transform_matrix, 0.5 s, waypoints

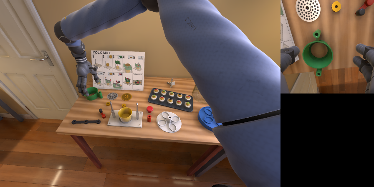R 798 213 132, -2 0 -100, -91 41 2, 123, tips 0 -74 177, 15 73 178, -15 72 178. Base. Camera 140 -15 620, 73 -12 -67, -17 -99 0
matrix: -0.406 -0.914 -0.019 0.798 -0.914 0.406 -0.004 0.213 0.011 0.016 -1.000 0.132; gripper: 0.123; thumb: 0.000 -0.074 0.177; index: 0.015 0.073 0.178; middle: -0.015 0.072 0.178
base: 0.000 0.000 0.000

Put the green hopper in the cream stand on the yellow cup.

matrix: -0.341 -0.940 -0.007 0.838 -0.940 0.341 -0.006 0.245 0.008 0.005 -1.000 0.127; gripper: 0.124
